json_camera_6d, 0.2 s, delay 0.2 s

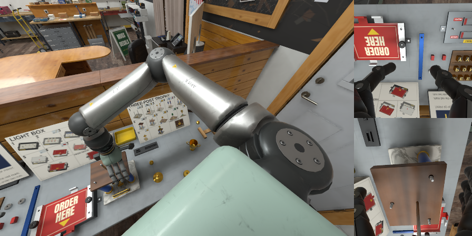R -280 220 576, -4 67 74, 43 68 -59, 126, tips 0 -85 139, 23 84 141, 0 83 141, -23 84 141. L -676 372 363, 0 66 75, -94 26 -22, 55, tips 0 37 144, 23 -102 129, 0 -36 147, -23 -103 129. Base. Camera 783, 0 -66 -75
{"right": {"position": [-0.280, 0.220, 0.576], "rotation": [0.900, -0.299, 0.317, 0.434, 0.682, -0.588], "gripper": 0.126, "thumb": [0.000, -0.085, 0.139], "index": [0.023, 0.084, 0.141], "middle": [0.000, 0.083, 0.141], "ring": [-0.023, 0.084, 0.141]}, "left": {"position": [-0.676, 0.372, 0.363], "rotation": [0.340, 0.704, -0.623, -0.940, 0.255, -0.225], "gripper": 0.055, "thumb": [0.000, 0.037, 0.144], "index": [0.023, -0.102, 0.129], "middle": [0.000, -0.036, 0.147], "ring": [-0.023, -0.103, 0.129]}, "base": [0.000, 0.000, 0.000]}

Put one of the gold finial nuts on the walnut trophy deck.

{"right": {"position": [-0.174, 0.202, 0.588], "rotation": [0.866, -0.363, 0.343, 0.499, 0.649, -0.574], "gripper": 0.126, "thumb": [0.000, -0.085, 0.138], "index": [0.023, 0.084, 0.141], "middle": [0.000, 0.083, 0.141], "ring": [-0.023, 0.084, 0.141]}, "left": {"position": [-0.675, 0.372, 0.364], "rotation": [0.340, 0.704, -0.624, -0.940, 0.255, -0.225], "gripper": 0.056, "thumb": [0.000, 0.038, 0.145], "index": [0.023, -0.101, 0.130], "middle": [0.000, -0.036, 0.147], "ring": [-0.023, -0.102, 0.129]}, "base": [0.000, 0.000, 0.000]}
